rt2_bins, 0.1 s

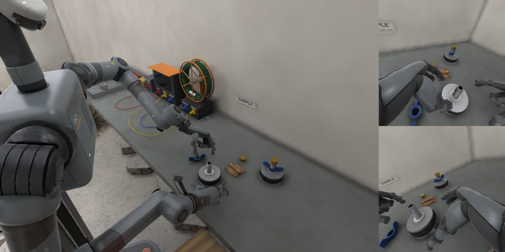R 484 -59 911, 29 78 -55, 94 -35 0, 96, tips 17 -13 121, 29 106 123, 6 107 124, -13 40 66. L 520 85 953, -5 -68 -73, -99 -5 12, 36, tips 16 -10 124, 27 -81 125, 6 -43 72, -13 -41 64. Base. Camera 286 -588 1595, 21 80 -57, 96 -29 -6

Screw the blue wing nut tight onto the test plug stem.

0 128 128 128 128 128 128 0 128 128 128 128 128 128 128 128 128 128 128 128 130 133 127 138 125 105 150 128 128 128 128 128 128 128 128 128 128 128 129 128 128 128
